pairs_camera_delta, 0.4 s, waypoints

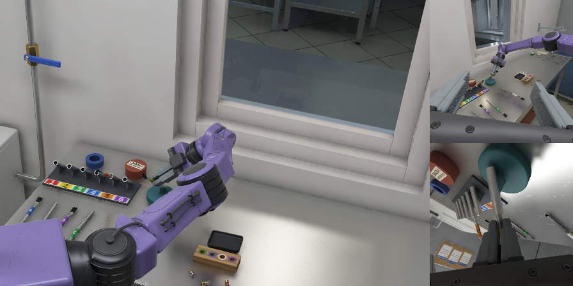R -155 99 1923, -79 50 36, 39 86 -34, 8. L -581 14 1544, 90 -13 42, 39 67 -63, 94. Camera 1243, 6 -83 -55

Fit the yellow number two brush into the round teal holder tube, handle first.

R: position x=+0 y=+0 z=+0 grip=+24 | L: position x=+0 y=+0 z=+0
